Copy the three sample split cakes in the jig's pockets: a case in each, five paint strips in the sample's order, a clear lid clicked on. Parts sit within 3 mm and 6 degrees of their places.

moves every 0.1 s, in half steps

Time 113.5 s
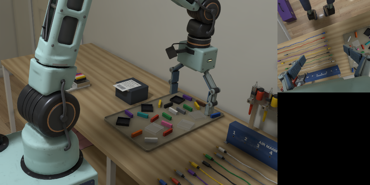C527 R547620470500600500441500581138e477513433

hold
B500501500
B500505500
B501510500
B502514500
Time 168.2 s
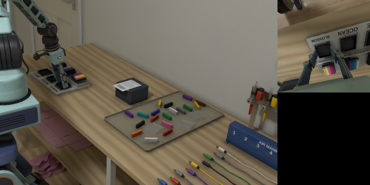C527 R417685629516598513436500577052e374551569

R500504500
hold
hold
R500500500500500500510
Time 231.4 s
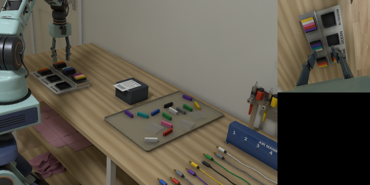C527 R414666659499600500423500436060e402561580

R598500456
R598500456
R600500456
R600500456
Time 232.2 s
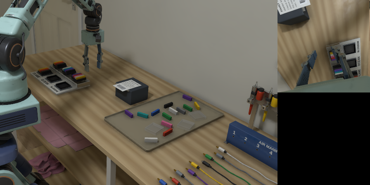C527 R457666639500600500424500435060e423551571

R600500456
R600500456
R598498456
R600498456
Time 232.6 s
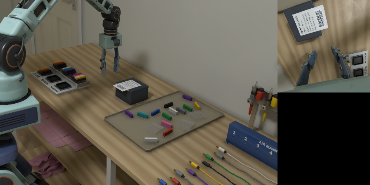C527 R476666630500600501424500435060e435551567

R600500456
R600502454
R596502456e544520486
R598500456
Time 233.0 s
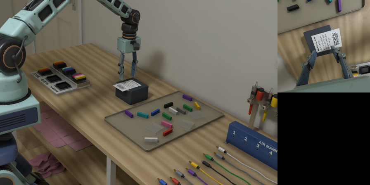C527 R500666619500600500424500435060e446554563

R598500456498500498500
R598500456
R598500456
R600500454
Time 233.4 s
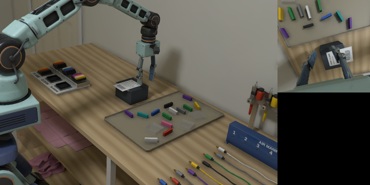C527 R519666610500600499424500435060e458562558

R598504456
R594518458
R588534460
R566546470
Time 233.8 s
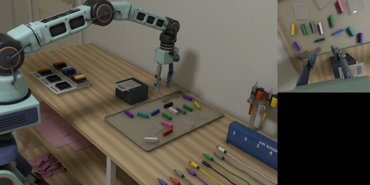C527 R542671599500600499423499436060e470577553

R542552482
R520542494
R508528498
R504512500
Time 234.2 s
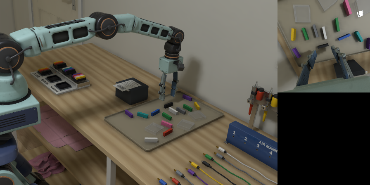C527 R546678598500600500424500436060e474588551

R502504500
hold
R500500500500498500500
hold
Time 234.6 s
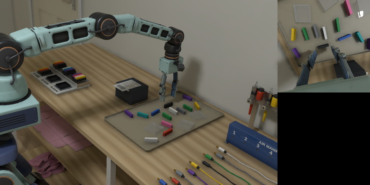C527 R546679598500600500424500435060e474589551

hold
R500514500
R500526500
R500530500
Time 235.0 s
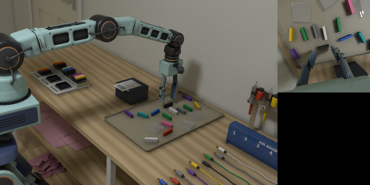C527 R546683598500600499424500435060e474591551

R502522500
R502516500
R500512500
hold
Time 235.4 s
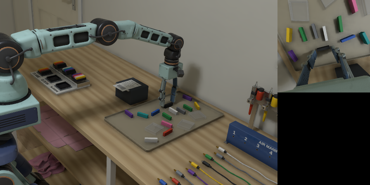C527 R546686598500600500424500435060e475594551

R500502502
R500500500500502500486
R500500500
hold
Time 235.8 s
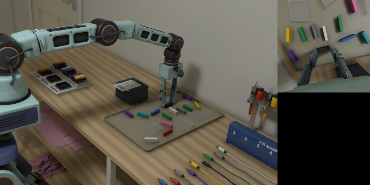C527 R546686598500600500423500436049e475594551

hold
hold
R500500500500498500495
hold
hold
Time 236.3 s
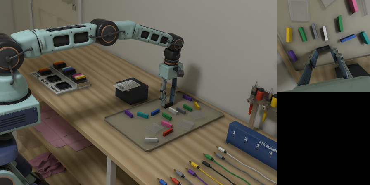C527 R546686598500600500424500435049e475594551

R500492500
R500482500
R498462500
R494448502
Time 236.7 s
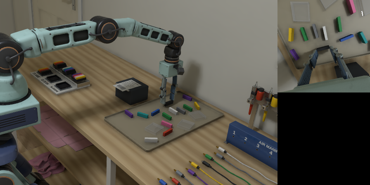C527 R546683598500600500424500435049e474591551

R482430506
R464424512
R436432522
R414452528
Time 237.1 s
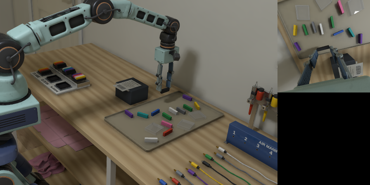C527 R538666601501600500424501435049e468572552

R404474532e438420522
R400488534500502502500e438436522
R398498534
R396500534
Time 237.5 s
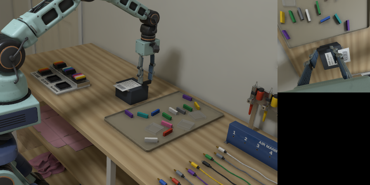C527 R516663608501600500423501436049e455556557

R398500534
R396500536
R396500536
R398500536
